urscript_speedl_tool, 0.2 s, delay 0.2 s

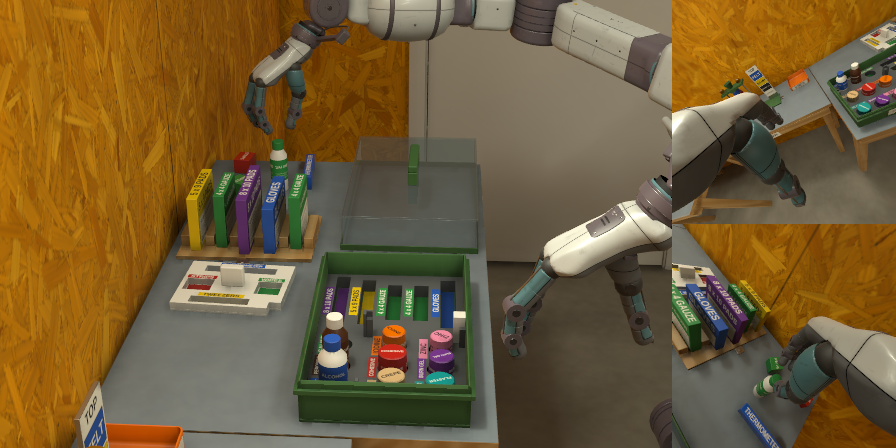R -134 764 2037, 0 100 0, -94 0 -35, 29, tips 21 33 153, 30 83 155, 6 83 155. L 257 640 1019, 0 100 0, 100 0 5, 119, tips 21 14 152, 30 -130 154, 6 -130 154. Base. Camera 913, -1 44 90, 100 2 0

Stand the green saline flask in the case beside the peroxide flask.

speedl(in_tool([0.002, 0.001, 0.054, 0.00, 0.00, 0.00]), a=5) # right
rq_move(192) # right
set_thumb([0.000, 0.000, 0.000]) # right
set_index([0.000, 0.000, 0.000]) # right
set_middle([0.000, 0.000, 0.000]) # right
speedl(in_tool([0.000, 0.000, 0.000, 0.00, 0.00, 0.00]), a=5) # left
rq_move(0) # left
set_thumb([0.000, 0.000, 0.000]) # left
set_index([0.000, 0.000, 0.000]) # left
set_middle([0.000, 0.000, 0.000]) # left
set_base([0.000, 0.000, 0.00])
